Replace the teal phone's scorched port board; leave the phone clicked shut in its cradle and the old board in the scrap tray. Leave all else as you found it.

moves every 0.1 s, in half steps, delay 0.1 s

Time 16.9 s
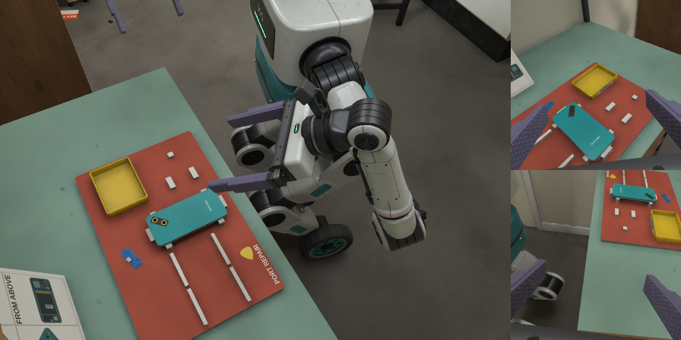C556 R443676471536566434412501453128e442678570 L488666372418554519520496598128e572700355

hold
B500500502
B500500509
B500500518
B501500528
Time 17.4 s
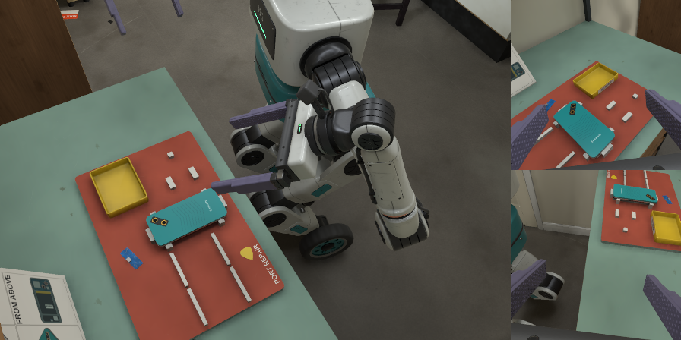C556 R444676470537566434413501452128e441678569 L490666371417554517518496598128e574700355

L502500499 B501500536
R499500498 B501500544
B501500552
B502500559
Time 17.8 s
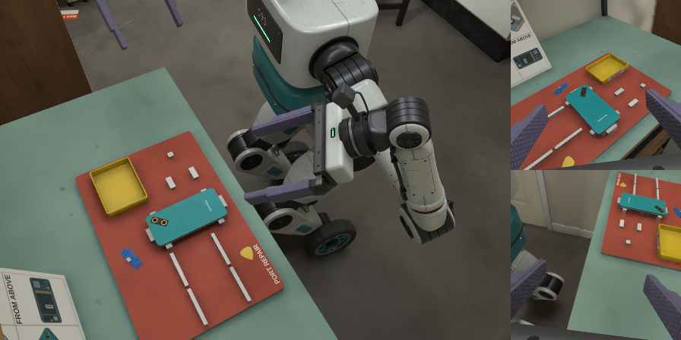C556 R446676458544566439419501441128e433678558 L503666366416554508506496600128e587700359

B502500564
L502500499 B502500569
R502500499 B501500574
B501500577
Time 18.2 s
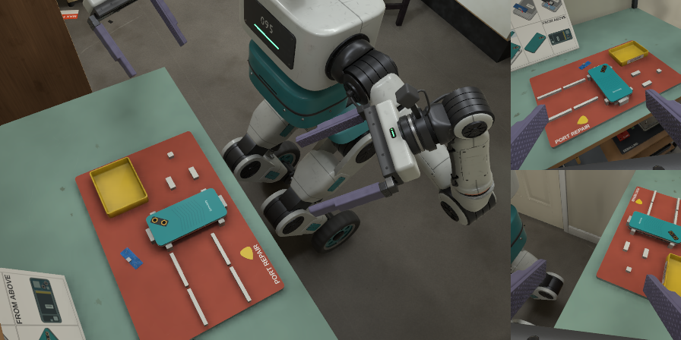C556 R452676439556566450432501426128e420678535 L528666360416553490486496599128e609700370

B502500579
B502500580
B502500580
B502501580
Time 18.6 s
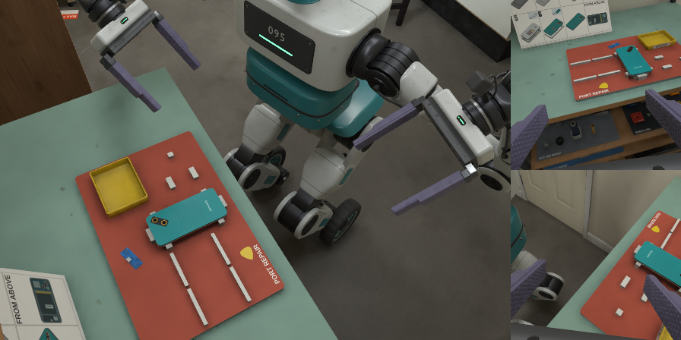C556 R465676418566566465452501412128e410678504 L557666361421553470462496593128e634700390

B502501578
B502500574
B502500570
B502500565
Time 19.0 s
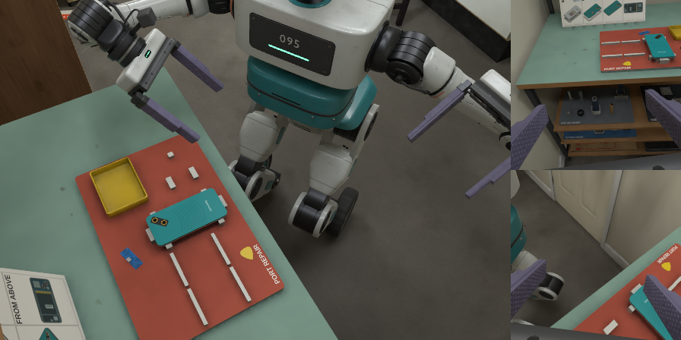C556 R482676402573566481474501403128e408678472 L585666367430553453442496581128e653700414

B501500559
B501500553
B501500546
L499500498 B501500537
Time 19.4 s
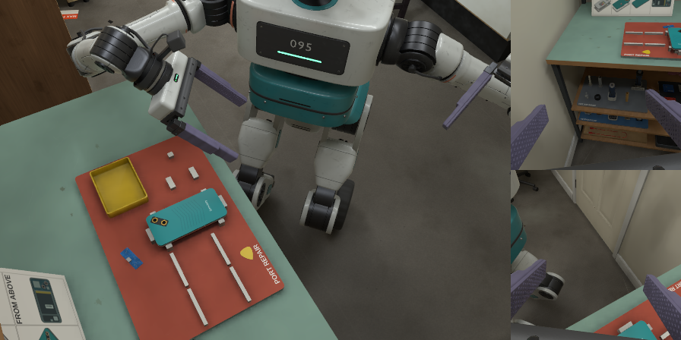C556 R496676393575566494492501400128e412678448 L604666377439553441429496570128e663700436

L497500499 B501500529
R498500501 B500500520
B500500511
R498500501 L497500499
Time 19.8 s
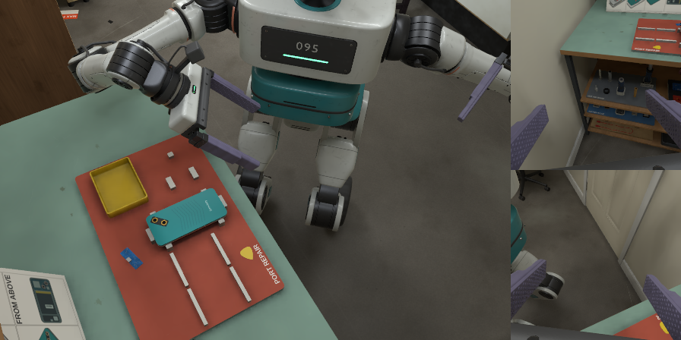C556 R504676389575566500499501400128e416678436 L612666382444553437423496564128e667700447

hold
hold
hold
R489500493503512501500 L478510497492508509500
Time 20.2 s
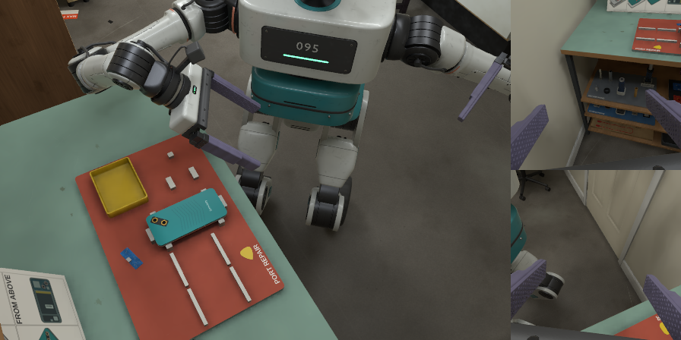C556 R503676389575566500499501400128e416678435 L612666382444554436423496564128e667699448

R477500482505528503500 L449522494484518520500
R461500473510548505500 L417534490477530533500
R449498467513562506500 L391540488472538541500
R442498465513568506500 L373542486476544542500
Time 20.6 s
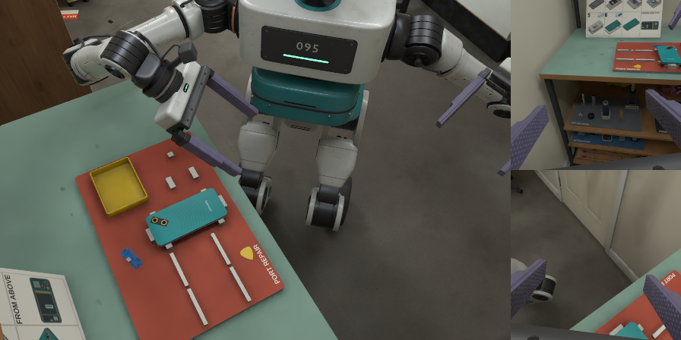C556 R497676385571569484473506404128e412677440 L598672380426534442436492577128e661713451

R439498463513570506500 L367544486482546535500
R440496465515570506500 L364542484493544523500
R442494471515570506500 L366540484502542512500
R445496474512566504500 L370536482508536499500
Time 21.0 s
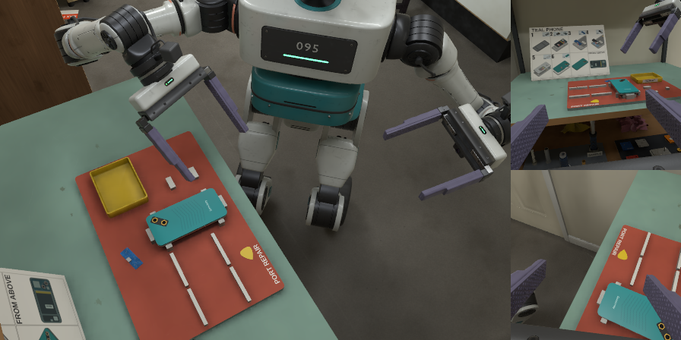C556 R484675377552575458428512432128e408671448 L569681376405509469468489594128e648729450

R453496478511562503500 L375530485511530490500
R456496481511562503500 L380526487513522483500e497450385
R459496484512562504500 L384522488513514477500e475456382
R462498487514566504500 L383518491511504471500e447462379
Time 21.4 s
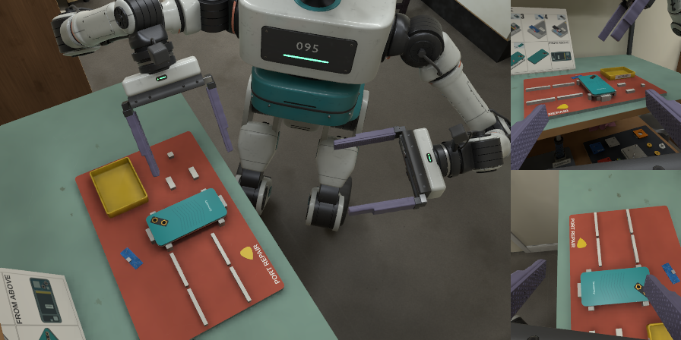C556 R474674372526580446404514475128e408664448 L541687373402518491488482598128e648721427

R463498489514570504500 L380514494508494466500e423460376
R468500492516572505500e536444463 L379510496502486463500e404450378
R471500495516574505500e543422471 L382506499499478460500e380436382
R474500498516576505500e549408482 L387500502495470460500e359422393
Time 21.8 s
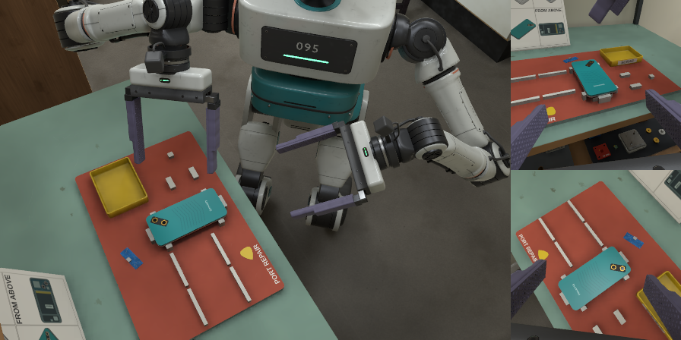C556 R466674370495587451405511529128e414654441 L514690373410543489479482596128e632712400

R477500501515574506500e557406487 L394496504489464460500e340408412
R484500501513562506500e556422490 L415494505489466466500
R488500502509546503500e544448492 L442494503490474476500
R494500502505526503500e524474496 L470498499494484487500
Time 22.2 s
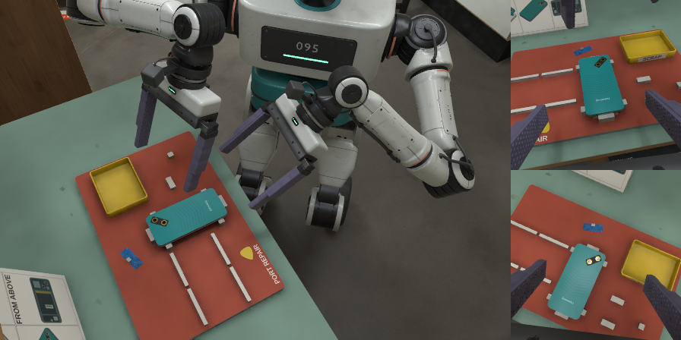C556 R461674370470590470431501573128e426636438 L493689374430563467455497589128e600694381

L489500499
hold
L501498497500500500500
R500500500500498500472 L501498497500500500460
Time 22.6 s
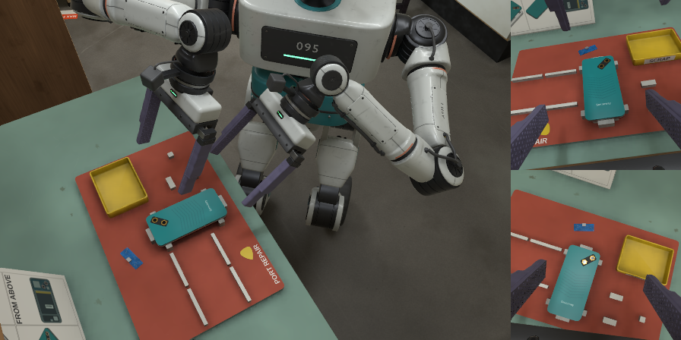C556 R461674370467590473437500578128e429632437 L490689374434565463451500587128e592690380

R502506499501500497500 L499502498501500497460
R506514498504502494500e501498502 L498508501503500497460
R511528496507506489500e504496499 L499518503504500494500
R518542496511508484500e502506493 L499526503505500490460
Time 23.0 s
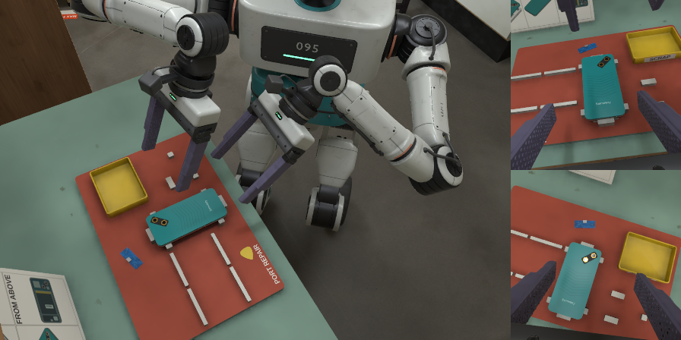C556 R462676370469592476438500578100e429632437 L490690374435567464451500587096e591689380

R521556495514510478500 L497536503508500485460
R525564494516512473500 L497544505511500482464
R528566495518512473500 L497548505512500479500
R530566494516512473500 L497548505512500479500
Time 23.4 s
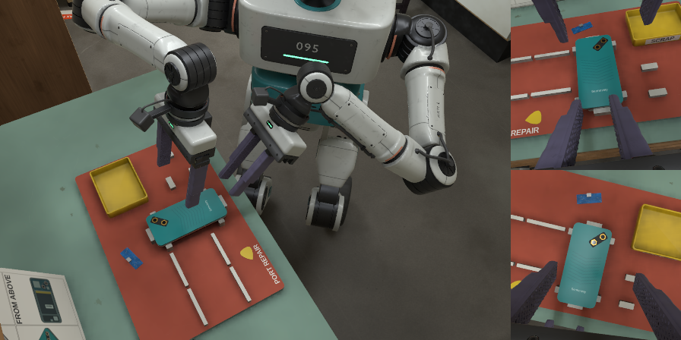C556 R467689369484598489444501583100e430636433 L490699375444577468451500587036e588689380

R528568495514510478500 L497542505511500482500
R526572496511508484500 L497534505508500485500
R523560499507504489500 L499526503505500490500
R513538500503502495500 L501516502504500492500
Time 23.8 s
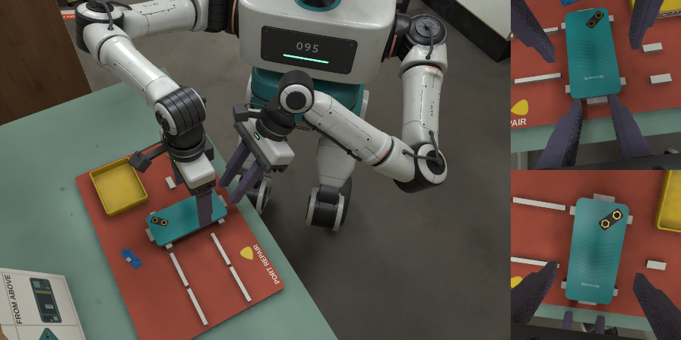C556 R473704368498600500451499587100e429645428 L489707376455585474451500587036e583688380

R506518500 L501508502
hold
hold
hold
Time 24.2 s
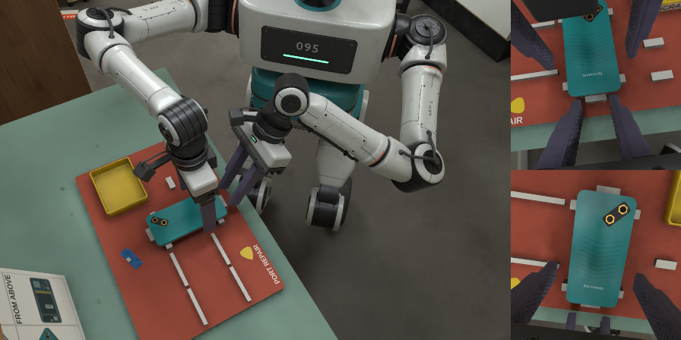C556 R474707368500600500451500587100e429647427 L489709376457587475451500587036e582688381

R498510501499500498484 L497506499
R497520499 L497514497
R499520498 L495518497
R500510500 L497514499
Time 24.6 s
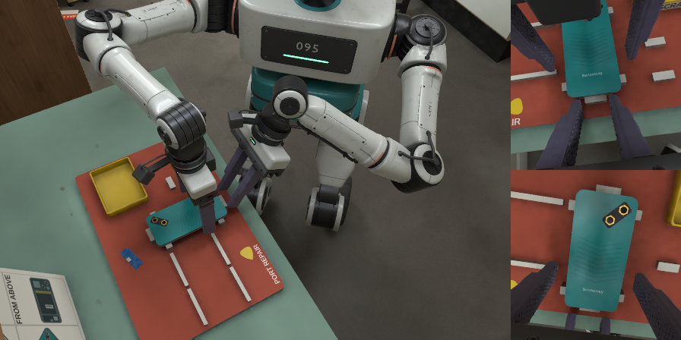C556 R474710368500600500451500587100e428649427 L488711376457587475451500587036e582689381

R500504500 L497508499
hold
hold
R500500500500500500460
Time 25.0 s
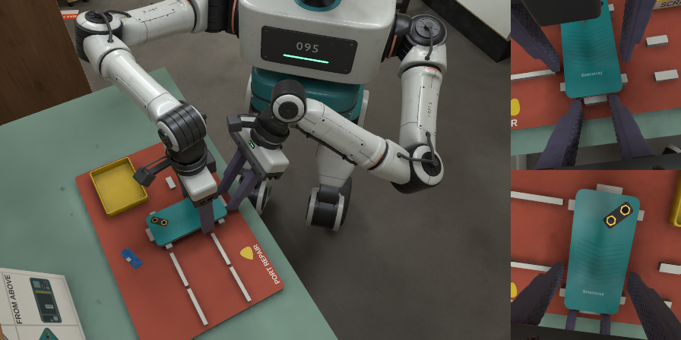C556 R474711368500600500451500587084e428649427 L488713376457587475451500587036e582690381

R500500500500500500460
R500500500500500500490
R500500500500500500490
R500500500500500500490
L496500499
L492500496
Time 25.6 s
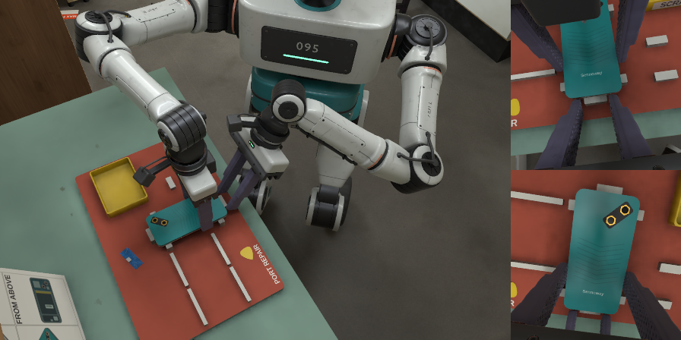C556 R474711368500600500451500587073e428649427 L488712376457587475451500587036e582690381

L489500493
L489500493
L487500494
L487502494
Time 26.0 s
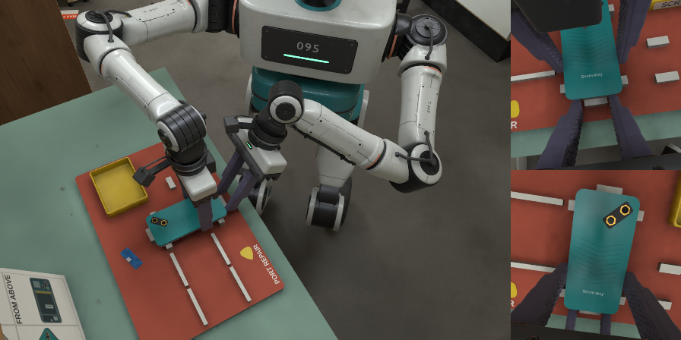C556 R474711368500600500451500587073e428649427 L487713375458587476451500587036e581689381

L489502493
L489504493
R501500502
R501500502
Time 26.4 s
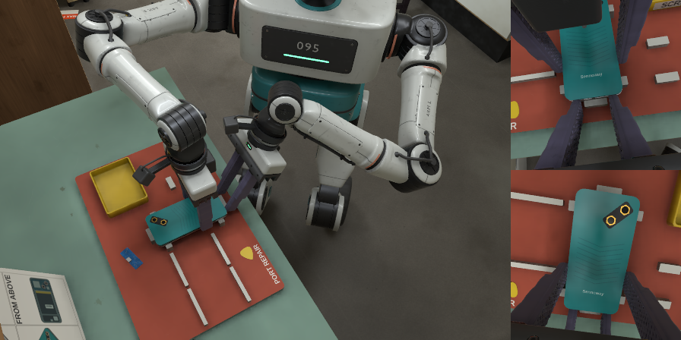C556 R474711368500600500451500587073e428649427 L487713375457587476451500587036e581690381

R501496502 L490506495499500503500
R501494502
R502494499
hold
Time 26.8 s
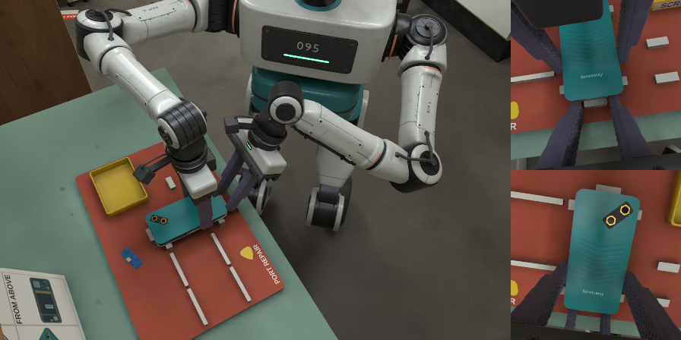C556 R474710368500600500451500587073e428649427 L487713375457587476451500587036e581690381

R499498498
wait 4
R497502499
R497504499
hold
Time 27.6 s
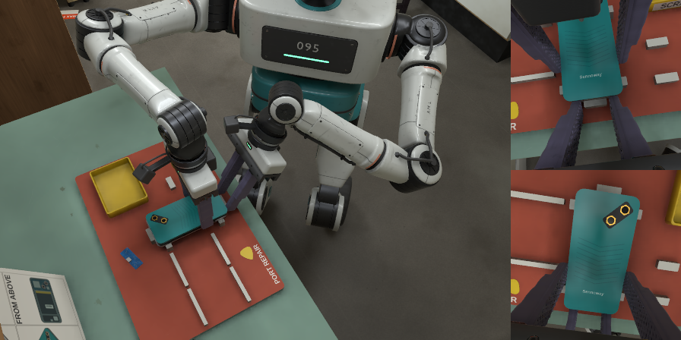C556 R474709368500600500451500587073e428649427 L487713375457587476451500587036e581690381

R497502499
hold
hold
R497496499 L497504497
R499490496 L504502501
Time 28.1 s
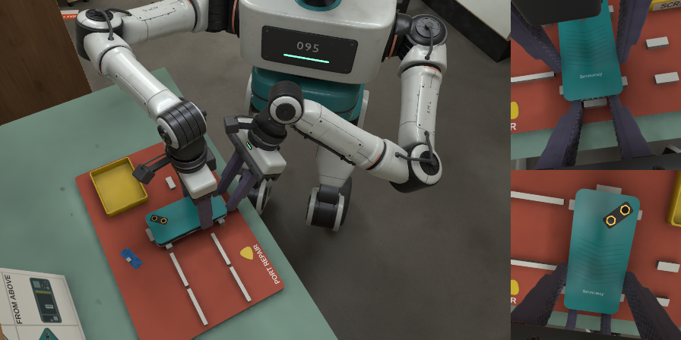C556 R474709368500600500451500587073e428649427 L487713375457587476451500587036e581690381

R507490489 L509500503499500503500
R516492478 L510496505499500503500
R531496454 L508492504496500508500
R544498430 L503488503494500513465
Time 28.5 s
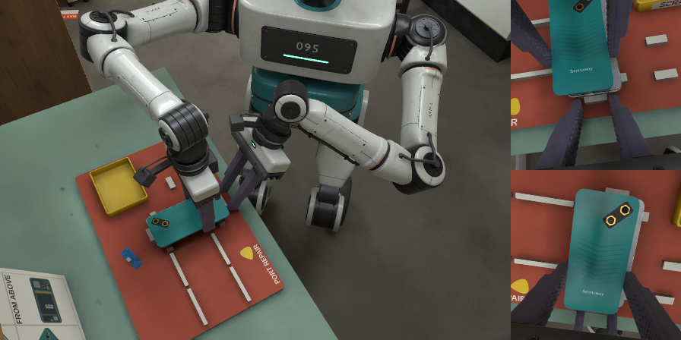C556 R476707364501600500451500587073e431648426 L488712376455586475451500587036e583690381

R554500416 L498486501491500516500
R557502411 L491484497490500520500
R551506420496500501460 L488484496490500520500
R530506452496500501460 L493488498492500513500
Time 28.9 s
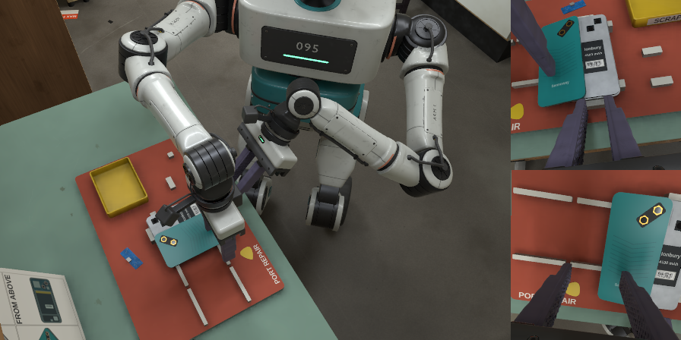C556 R488707347501600501451499587063e451649413 L488709376444577469451500587012e588693381

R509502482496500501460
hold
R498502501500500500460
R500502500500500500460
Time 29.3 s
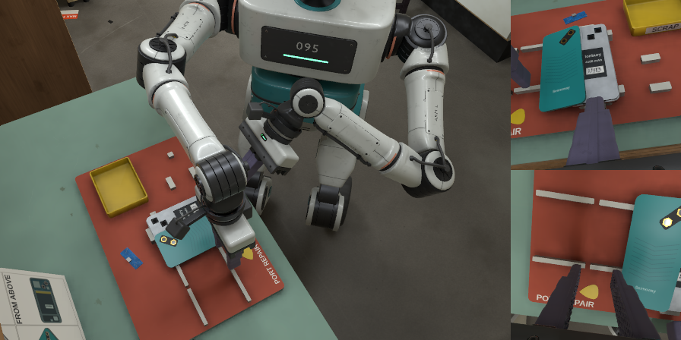C556 R490708343500600500451500587029e459651410 L487708376441574467451500587000e590695381

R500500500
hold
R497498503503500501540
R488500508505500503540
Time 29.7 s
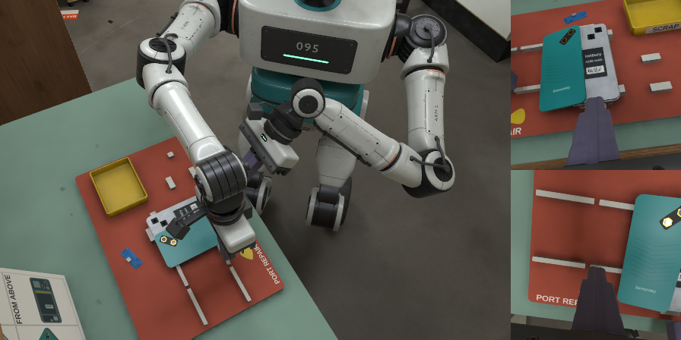C556 R490708343500600500451500587000e459651410 L487708376441574467451500587000e590695381

R475500519508500504540
R458502531513500506540
R446500539518498509540
R444500540518498511540
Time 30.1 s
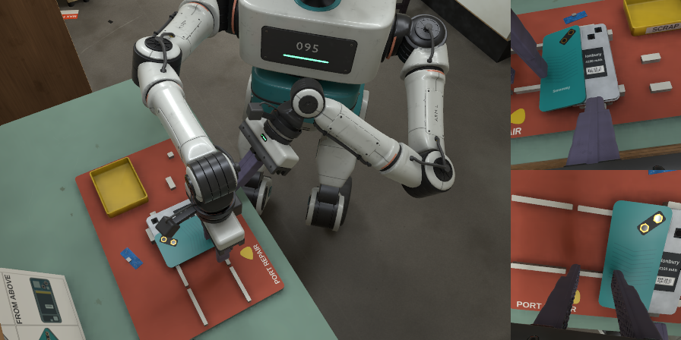C556 R483708348496600508451491587052e457651411 L487708376441574467451500587000e590695381

R453500535516500509525
R468500523511500507500
R483500512508500504500
R494500506
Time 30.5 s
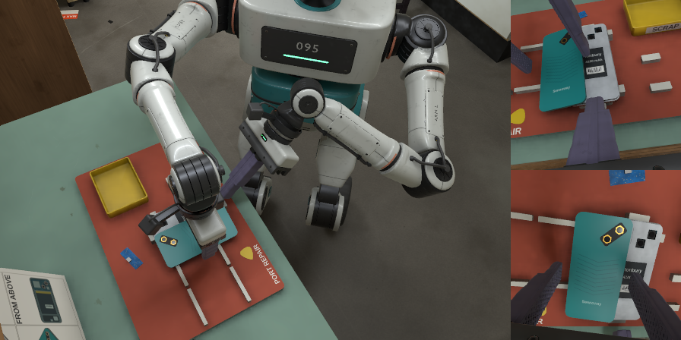C556 R474708354490598517451480585087e454651412 L487708376441574467451500587000e590695381

hold
hold
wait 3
R502500499
hold
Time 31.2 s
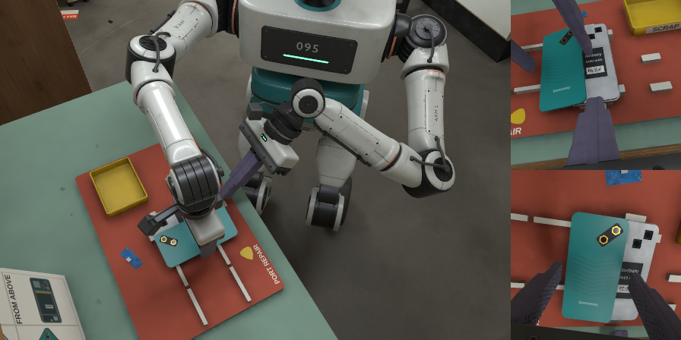C556 R474708355490598518451479585087e454651412 L487708376441574467451500587000e590695381

hold
hold
R498510501
R498520501
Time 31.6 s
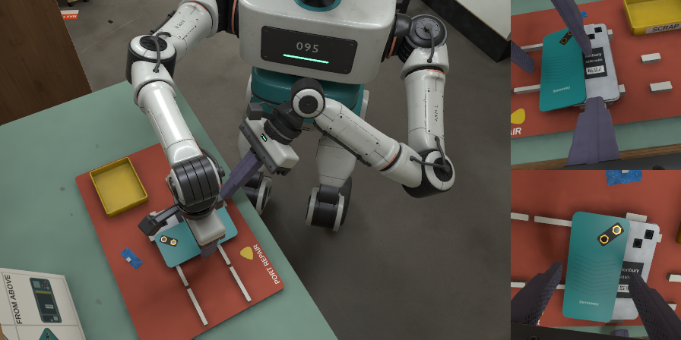C556 R474708354490598518451479585087e454651412 L487708376441574467451500587000e590695381

R498520501
R500512500
R500506500
hold
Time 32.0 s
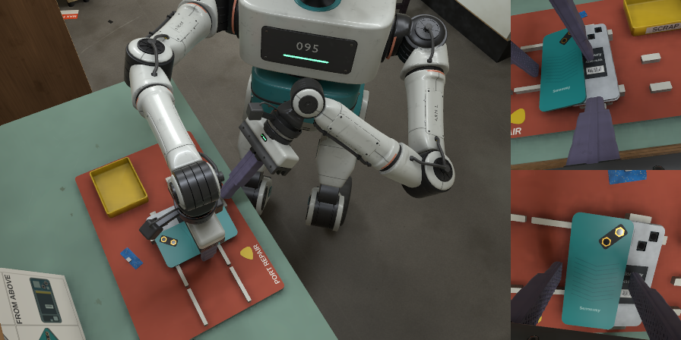C556 R474712355490598518451479585087e453652412 L487708376441574467451500587000e590695381

hold
R500500500498500501460
R500500500498500501460
R500498500500500500460
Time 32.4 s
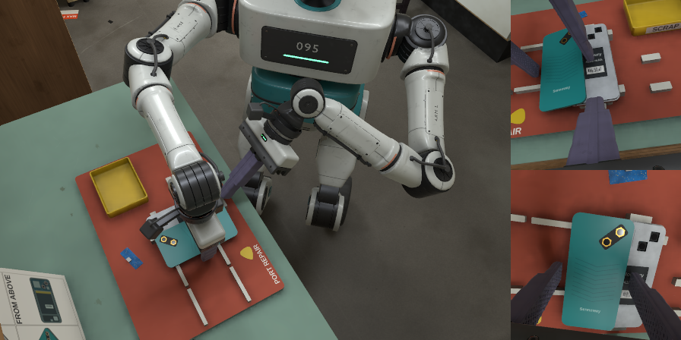C556 R474712355490598518451479585087e453652412 L487708376441574467451500587000e590695381

hold
R500500500500500500460
R500500500500500500490
R500500500500500500490
R500500500500500500490
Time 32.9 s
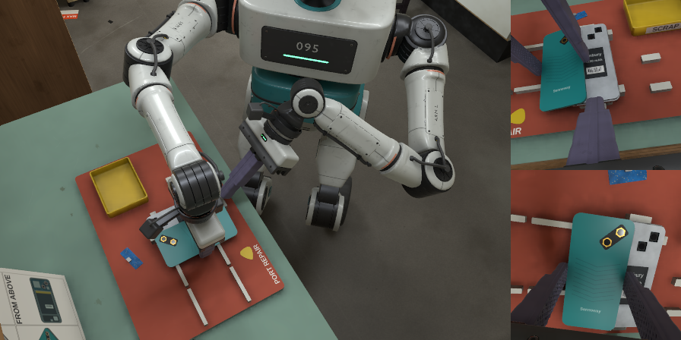C556 R474712355490598518451479585073e453652412 L487708376441574467451500587000e590695381

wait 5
R500496500
R500490500
R502486499497500499500
R500484500495500497500
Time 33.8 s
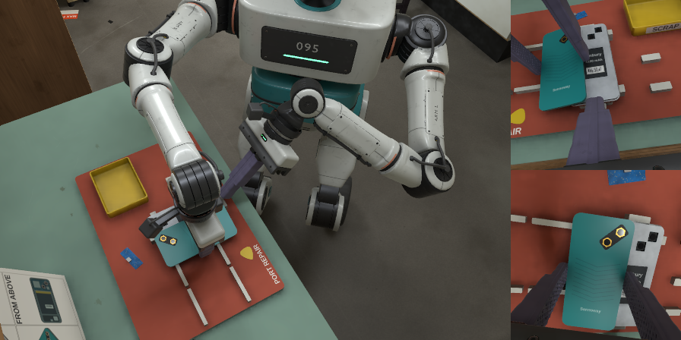C556 R474711355490598518451479585073e453652412 L487708376441574467451500587000e590695381

R498484501490500495500
R500486500484500491500
R500488500482500489500
R501492502484500489500
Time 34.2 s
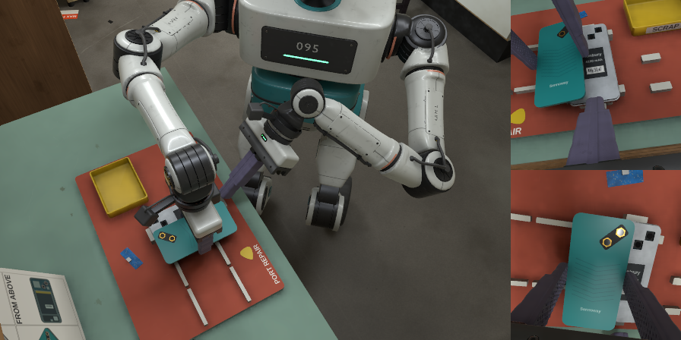C556 R474707355493599510451488586073e446649415 L487708376441574467451500587000e590695381

R501496502489502491500
R500496500492502494500
hold
hold
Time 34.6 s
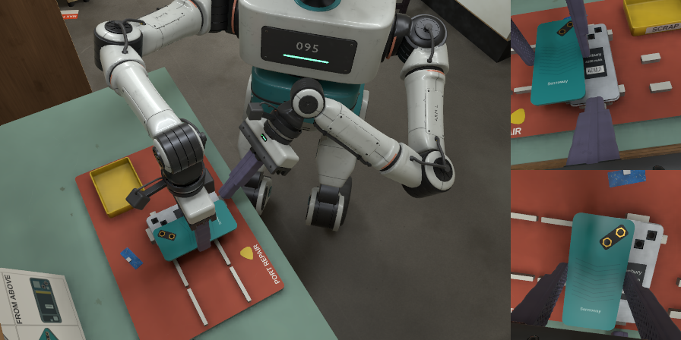C556 R474706355500600500451500587073e438649420 L487708376441574467451500587000e590695381

hold
R500496500
R501490497 L498498501499500503500
R509492489 L497496499497500505500
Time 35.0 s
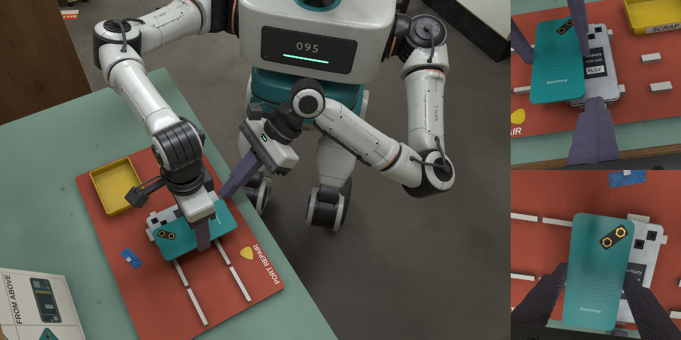C556 R474705355500600500451500587073e438649420 L487708376441574467451500587000e590695381

R517500475 L497494499496500506500
R533506453 L496494499496500508500
R545510434 L495494497497500509500
R547512434 L495492497495500510500
